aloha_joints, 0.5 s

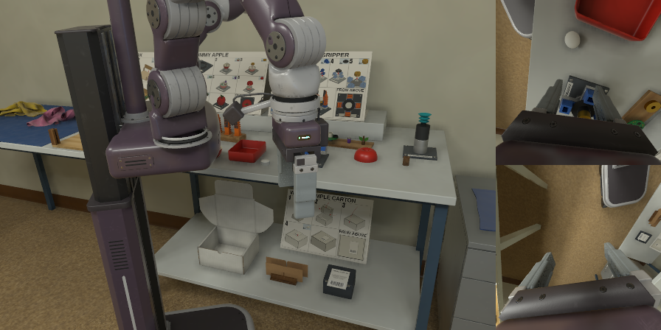R joints 60 14 14 108 0 45 -60, 237 -500 280, 0 0 -100, 0 100 0, 94. L joints 14 33 30 100 1 16 -37, 409 272 95, 1 0 -100, 37 93 0, 59. Torso joints 770. Base. Camera 102 -1018 557, 11 91 -39, 99 -14 -5
[0.239, 0.581, 0.520, 1.744, 0.016, 0.288, -0.637, 0.62, 1.056, 0.243, 0.240, 1.879, 0.000, 0.782, -1.055, 1.00, 0.770, 0.000, 0.000, 0.000]

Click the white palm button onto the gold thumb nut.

[0.315, 0.499, 0.677, 1.946, 0.019, 0.017, -1.022, 0.62, 1.054, 0.244, 0.240, 1.878, -0.001, 0.781, -1.054, 1.00, 0.770, 0.000, 0.000, 0.000]
